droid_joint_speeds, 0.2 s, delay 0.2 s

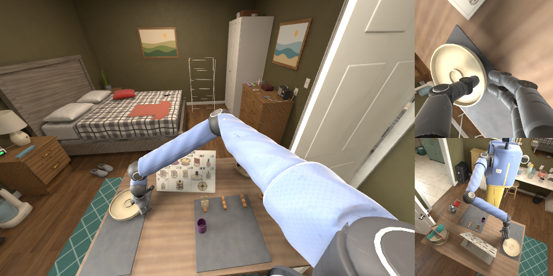R joints 84 14 -115 96 -51 -25 -36, 755 89 86, 31 17 -94, -87 -35 -35, 18, tips 0 -21 177, 15 19 178, -15 19 178. Torso joints 881. Head -26 34. Camera 122 -58 917, 75 -35 -56, -43 -90 -1

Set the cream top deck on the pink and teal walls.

[-0.02, -0.04, 0.00, -0.06, 0.02, 0.04, -0.08, 0.88, 0.000, 0.000, 0.000, 0.000, 0.000, 0.000, 0.000, 0.000, 0.000, 0.000, 0.00, 0.00]
